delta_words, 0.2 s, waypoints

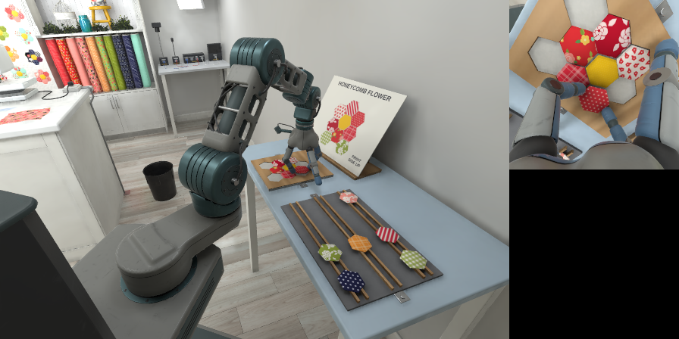R 152 504 819, 0 100 0, 95 0 31, 48, tips 0 -34 158, 121 0 141, 0 33 157, -122 0 140. Base. Camera 526, -2 52 85, 100 4 0

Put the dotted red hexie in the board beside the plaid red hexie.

R open 5t500496500i500500499m500503500r500500500 B500500500
